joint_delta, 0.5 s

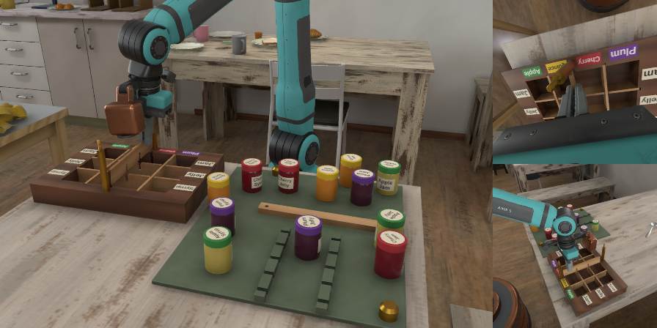R joints 14 1 112 -8 67 -21, 620 -163 86, -1 -13 -99, -18 98 -12, 4. Camera 1388 472 467, -82 -40 -42, -44 90 -1

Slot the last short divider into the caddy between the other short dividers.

R500501507500493500496
